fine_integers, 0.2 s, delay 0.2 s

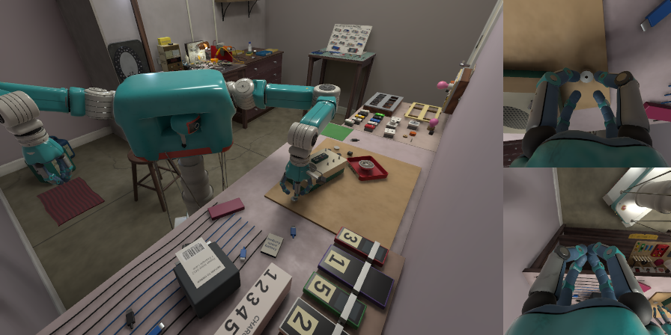R 369 -318 177, 0 1 -100, 3 100 1, 5, tips 0 -9 124, 9 0 124, 0 9 123, -9 0 123. L 439 377 54, 0 -1 -100, 96 -29 1, 32, tips 0 23 123, 23 0 123, 0 -23 123, -23 0 123. Base. Camera 984 138 598, -79 13 -60, 18 98 -2
36884,-31823,17714,424,31406,83,468,0,-904,12353,937,0,12367,0,903,12336,-943,0,12276,43875,37658,5373,25175,18617,-53,3238,0,2277,12333,2266,0,12287,0,-2301,12307,-2276,0,12285,0,0,0

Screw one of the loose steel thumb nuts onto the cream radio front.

36872,-31808,17721,424,31408,80,407,0,-875,12342,981,0,12338,0,919,12267,-914,0,12265,43757,37713,2554,25156,18604,-46,3247,0,2301,12342,2301,0,12299,0,-2291,12299,-2311,0,12297,-17,2,-1
